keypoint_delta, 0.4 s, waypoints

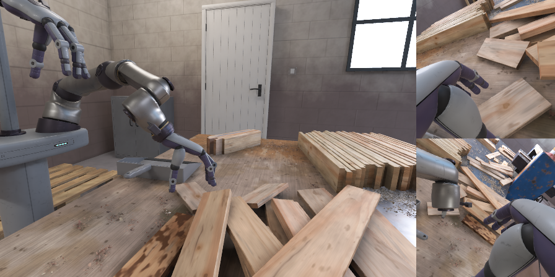R -323 -35 501, 0 100 0, 96 0 -29, 106, tips 16 -12 136, 28 115 137, 6 116 138, -18 116 134. L -40 252 586, 9 99 -13, -93 4 -35, 98, tips 16 6 137, 28 -109 138, 5 -109 138, -17 -109 134. Camera 288, 0 21 98, 100 -1 0

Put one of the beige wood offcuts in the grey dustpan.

L500511496504500501496500498t500500500i500500500m500500500r500500500
